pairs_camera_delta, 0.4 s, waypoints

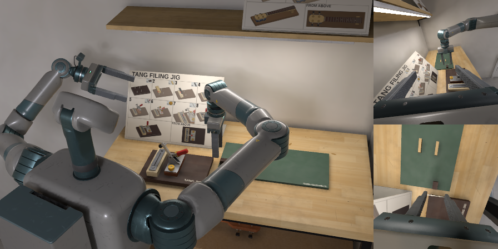R 119 97 1712, 5 83 56, -25 55 -80, 57. L -228 -140 1702, 96 28 9, -11 62 -78, 128. Base. Camera 1114, -6 -83 -55

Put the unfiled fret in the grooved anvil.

R: position x=-142 y=-70 z=-42 rotation rx=-0.2 ry=-1.7 rz=-1.4 grip=-5 | L: position x=+0 y=+0 z=+0 rotation rx=+0.1 ry=+0.0 rz=+0.0 | base forward=+0 left=+0 turn_left=+0.0
